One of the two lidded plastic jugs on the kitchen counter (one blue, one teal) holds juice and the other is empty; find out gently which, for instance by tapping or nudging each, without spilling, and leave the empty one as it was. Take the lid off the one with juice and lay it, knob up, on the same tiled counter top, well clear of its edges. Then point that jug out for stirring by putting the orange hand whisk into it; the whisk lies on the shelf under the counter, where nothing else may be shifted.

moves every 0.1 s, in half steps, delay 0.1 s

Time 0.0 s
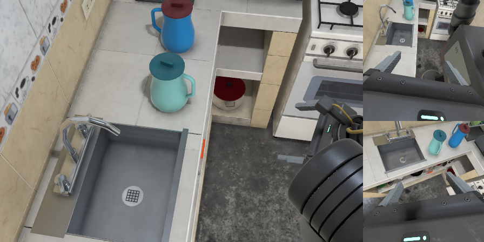C558 R554670351448572547537470588110e543594285 L489655215519558579596507472110e465654111

hold
R500504500 L500504500
R500514500e500514500 L500514500e500514500
R500530500e500532500 L500530500e500530500
R500544500e500546500 L500546500e500546500
R500556500e501548506 L500556500e498554499
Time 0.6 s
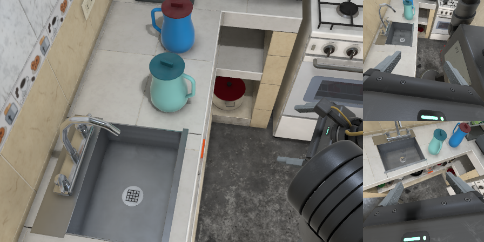C558 R554673351448572547537470588110e543596285 L490657215519558579596507472110e465657111

R500556500e501546506 L500556500e498554499
R500552500e501546503 L500550500e498550499
R500546500e500546500 L500546500e500546500
R500544500e500546500 L500544500e500544500
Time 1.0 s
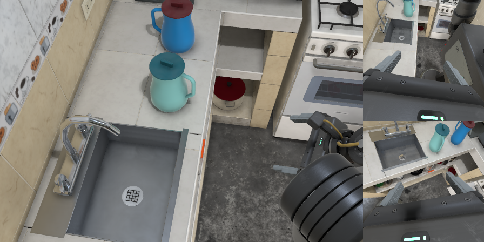C558 R554683351448572547537470588110e544605286 L489668215519558579596507472110e465667111

R500544500e500546500 L500544500e500544500
R500546500e500546500 L500546500e500546500
R500546500e500546500 L500546500e500546500
R500546500e500546500 L500546500e500546500
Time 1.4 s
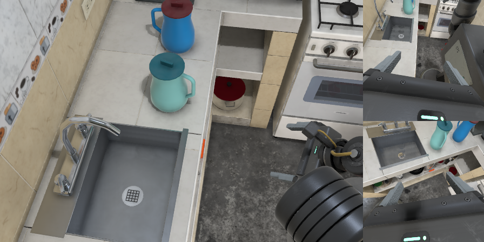C558 R554692351448572547537470588110e544614286 L489677215519558579596507472110e465676111

R500544500e500546500 L500544500e500544500
R500538500e499546494 L500538500e502540501
R500526500e498540492 L500526500e503530502
hold
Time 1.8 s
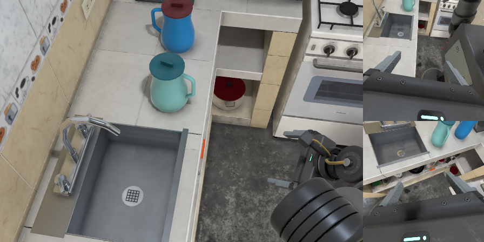C558 R554700351448572547537470588110e544623286 L489685215519558579596507472110e465684111

hold
hold
hold
hold
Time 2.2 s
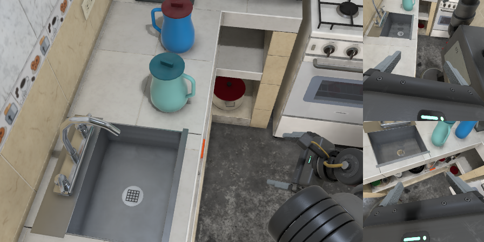C558 R554701351448572547537470588110e543626285 L489686215519558579596507472110e465686111

R496510531497508501460 L500500500
R492522564493516503460
R485536596489522505460
R484542609491524506460
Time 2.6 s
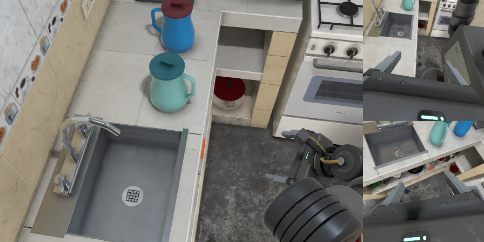C558 R553703356450572548541472586096e542626291 L490686214519558579596507472110e465686111

R483542613491528506460e485522588
R481540612491528506460e484526578
R477540607491528506460e476532577
R470544607491528506462e458546582
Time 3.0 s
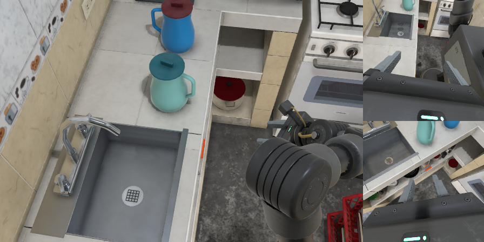C558 R550711377456574550556480580038e538631309 L489686215519558579596507472110e465686111

R458550604491528506500e447550573
R448554597491528506500
R438554584492526504500
R427554574492526504500
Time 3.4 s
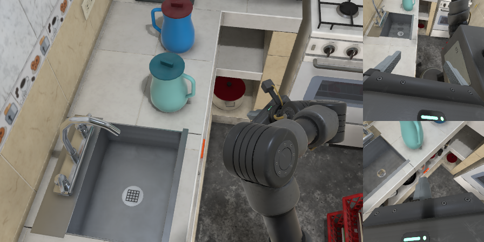C558 R543720397462576552570487570000e529640323 L489686215519558579596507472110e465686111

R418556563492524504500
R410558553492522504500e414572518
R404560544495520504500
R400558535495518504500
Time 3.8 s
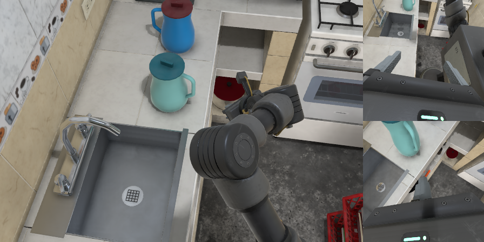C558 R528731410468579553581494558000e515653330 L489686215519558579596507472110e465686111

R399556529495516504500
R400556528495516504500
R406560529496516502500
R415566530496514502500
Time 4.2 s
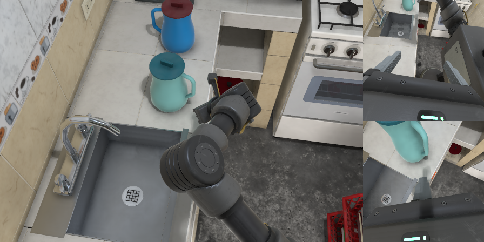C558 R509742416472580553587498549000e500666329 L489686215519558579596507472110e465686111

R433574533496510502500
R454578530499506502500
R474570526
R485556519
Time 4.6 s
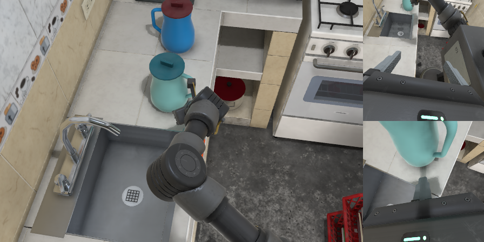C558 R495756422475581553590500543000e493678331 L489687215519558579596507472110e465686111

R495530511
hold
hold
hold
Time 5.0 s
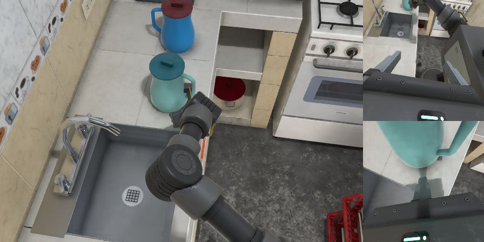C558 R493763425475581553591500543000e492684334 L489686215519558579596507472110e465686111

hold
R498500511
R496500528
R495500537
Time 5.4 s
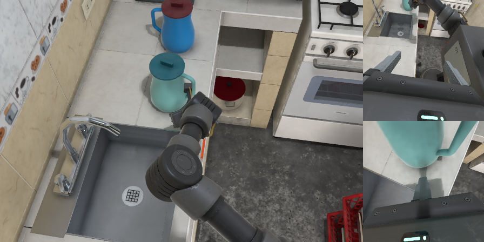C558 R493763425475581553590500543000e492684334 L489686215519558579596507472110e465686111

R495500530
R498500511
hold
hold
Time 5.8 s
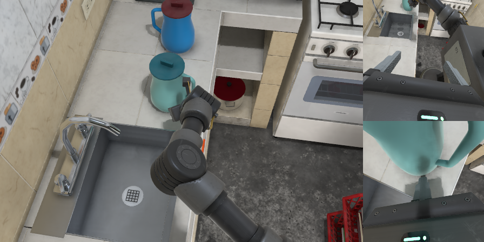C558 R492763431475581553591500542000e494686338 L489686215519558579596507472110e465686111

R499498502
hold
R499502504
hold
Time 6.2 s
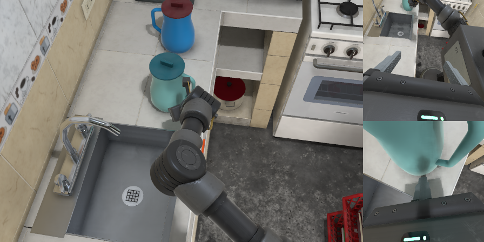C558 R492763430475581553591500543000e494686338 L489686215519558579596507472110e465686111

R499500502
hold
hold
R499500502
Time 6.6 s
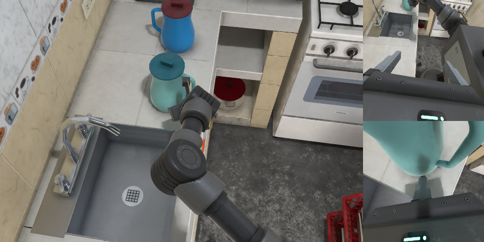C558 R492763431475581553591500543000e494686338 L489686215519558579596507472110e465686111

hold
hold
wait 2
R501500503
hold
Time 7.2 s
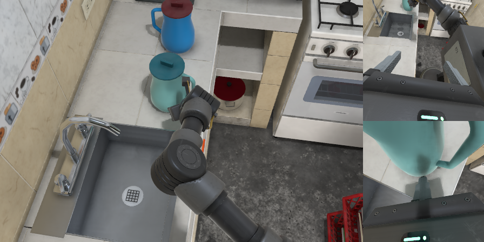C558 R492763431475581553591500543000e494686338 L489686215519558579596507472110e465686111

R499500504
R498498503
R498498503
hold
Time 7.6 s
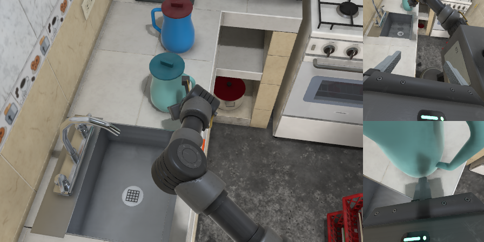C558 R492763432475581553590500543000e495686339 L489686215519558579596507472110e465686111

hold
R500500500
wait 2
R499500502
hold
R499500504
R499500504
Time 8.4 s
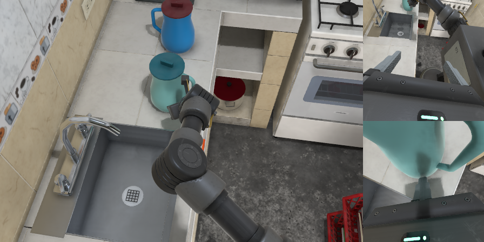C558 R491763432475581553591500543000e495686339 L489686215519558579596507472110e465686111

R499500504
R498500503
R498500503
R498500503
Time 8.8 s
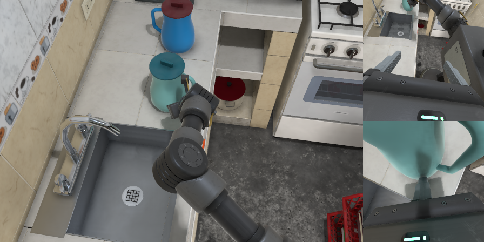C558 R491763433475581553591500543000e495687340 L489686215519558579596507472110e465686111

R498500503
R498500503
hold
R499500504
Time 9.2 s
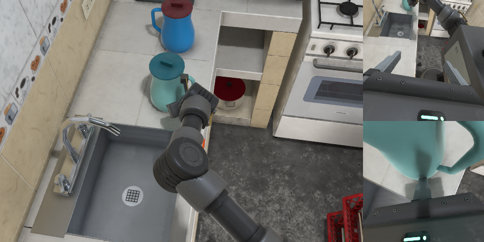C558 R491763434475581553591500542000e496687340 L489686215519558579596507472110e465686111

R498500503
R498500503
R498500503
hold
